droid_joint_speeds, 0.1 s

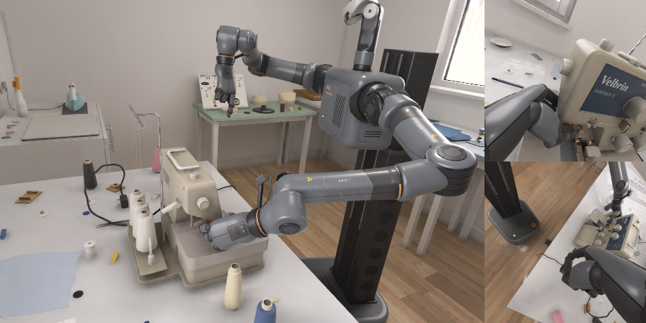R joints 83 52 -53 108 97 -101 -30, 521 -89 1073, 22 -52 -83, -16 82 -55, 0, tips 35 77 95, 30 110 121, 6 40 65, -13 38 60. L joints -7 77 -8 104 101 -24 46, 573 396 860, 30 -80 -53, -88 -44 17, 6, tips 18 -30 123, 25 -60 125, 6 -45 64, -14 -43 57. Torso joints 595. Base. Camera 605 1051 1312, -14 -91 -38, -99 12 6

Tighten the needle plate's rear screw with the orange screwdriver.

[0.01, -0.01, 0.00, 0.00, 0.00, 0.00, 0.00, 1.00, 0.000, 0.000, 0.000, 0.000, 0.000, 0.000, 0.000, 0.000, 0.000, 0.000, 0.000, 0.000, -0.04, 0.07, 0.03, 0.05, -0.03, 0.04, 0.14, 1.00, 0.000, 0.000, 0.000, 0.000, 0.000, 0.000, 0.000, 0.000, 0.000, 0.000, 0.000, 0.000, 0.000, 0.000, 0.000, 0.00]
